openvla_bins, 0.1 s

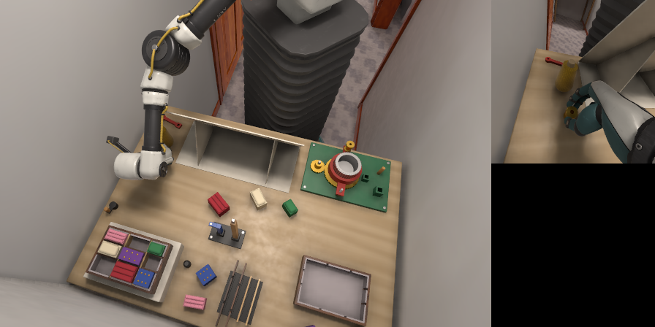R -311 -13 1028, -27 30 92, 65 -65 40, 20, tips 15 29 124, 24 63 125, 6 65 125, -10 40 62, -21 40 56. Base. Camera 953, -1 -44 -90

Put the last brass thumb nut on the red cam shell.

128 128 128 128 128 128 14 128 128 128 128 128 128 128 129 128 128 128 127 128 128 127 128 128 128
